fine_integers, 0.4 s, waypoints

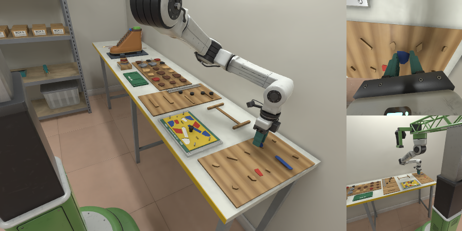R 683 -234 919, 1 0 -100, 99 12 1, 30. Base. Camera 20 -512 1450, 50 66 -57, 82 -57 5
68285,-23389,91949,20726,23493,45,2996,0,0,0

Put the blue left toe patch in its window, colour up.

56580,-12155,91835,22213,22244,48,2393,-1,2,-2
